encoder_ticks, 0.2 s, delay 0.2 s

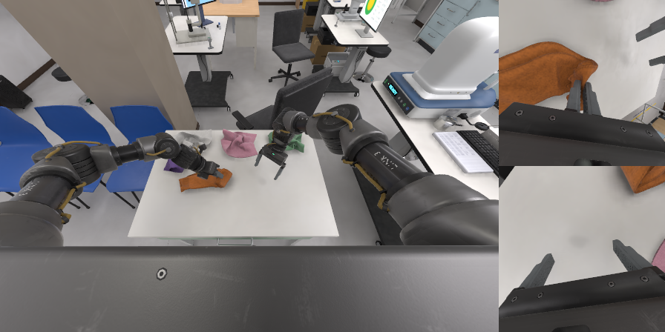R joints 74 1 -127 41 -52 45 1, 535 -84 855, -38 33 -86, 64 77 1, 108. L joints 59 36 -90 92 -45 -8 116, 498 139 868, 8 -49 -87, -32 -83 45, 7. Torso joints 873. Base. Camera 120 0 1554, 53 0 -85, 0 -100 0
2894,2057,603,2516,1461,2564,2061,108,2723,2462,1022,3092,1534,1958,3367,7,873,0,0,2048

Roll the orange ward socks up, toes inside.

2894,2057,602,2516,1461,2565,2061,108,2651,2508,1062,3004,1624,2120,3312,7,873,0,0,2048
